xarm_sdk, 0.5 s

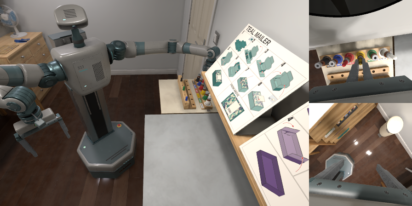R 436 -372 235, 0 0 -100, 0 -100 0, 128. L 562 670 113, 0 0 -100, 75 -66 0, 14. Base. Camera 1061 -334 856, -55 51 -66, 68 73 0
right.set_servo_cartesian([436.1, -372.0, 235.4, -180.0, 0.1, 0.0])
right.set_gripper_position(850)
left.set_servo_cartesian([562.4, 670.0, 113.2, -179.9, -0.1, 48.5])
left.set_gripper_position(93)
base.move(0.0, 0.0, 0.0)

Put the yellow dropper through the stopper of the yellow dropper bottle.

right.set_servo_cartesian([436.1, -372.1, 235.4, -179.9, 0.0, 0.0])
left.set_servo_cartesian([562.7, 669.7, 108.3, -180.0, -0.2, 48.5])
left.set_gripper_position(80)
base.move(-0.1, 0.0, 0.0)
